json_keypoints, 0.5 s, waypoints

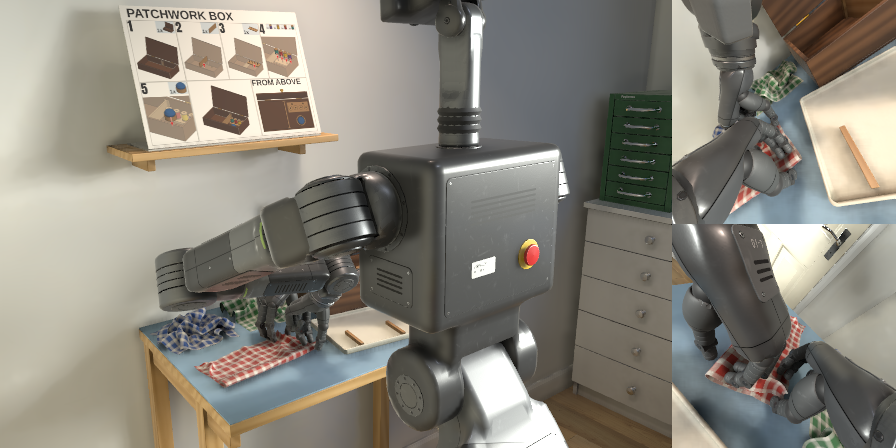R 462 65 18, -1 4 -100, -16 99 4, 33, tips 15 23 124, 24 70 126, 6 71 125, -10 40 66, -21 39 60. L 376 33 20, 1 0 -100, -100 -9 -1, 23, tips 15 -28 124, 24 -66 125, 6 -66 125, -10 -40 66, -21 -39 59. Base. Camera -632 683 604, 79 -56 -26, -58 -81 -2
{"right": {"points": [463.2, 60.1, 137.8, 466.4, 38.7, 16.8, 458.0, 90.6, 18.9], "thumb": [14.5, 23.0, 124.2], "index": [23.8, 70.5, 125.6], "middle": [6.5, 70.8, 125.3], "ring": [-9.7, 39.8, 65.9], "little": [-21.0, 38.7, 59.7]}, "left": {"points": [374.4, 33.1, 139.6, 354.2, 30.9, 19.5, 396.9, 34.7, 19.8], "thumb": [15.2, -27.8, 124.4], "index": [23.7, -65.7, 125.2], "middle": [6.1, -65.6, 125.5], "ring": [-9.8, -40.0, 66.2], "little": [-21.0, -38.9, 59.5]}, "base": [0.0, 0.0, 0.000]}

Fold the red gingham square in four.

{"right": {"points": [463.0, 61.2, 135.7, 465.9, 40.1, 15.0, 458.3, 89.5, 16.5], "thumb": [15.0, 26.0, 124.2], "index": [23.7, 69.5, 125.6], "middle": [6.5, 69.8, 125.3], "ring": [-9.8, 40.0, 65.7], "little": [-20.7, 38.6, 59.8]}, "left": {"points": [374.3, 33.5, 136.1, 354.0, 31.3, 15.9, 397.0, 35.1, 16.3], "thumb": [15.3, -27.5, 124.5], "index": [23.8, -65.9, 125.2], "middle": [6.1, -65.5, 125.1], "ring": [-9.9, -40.2, 66.9], "little": [-20.7, -38.9, 59.3]}, "base": [0.1, -0.2, 0.000]}
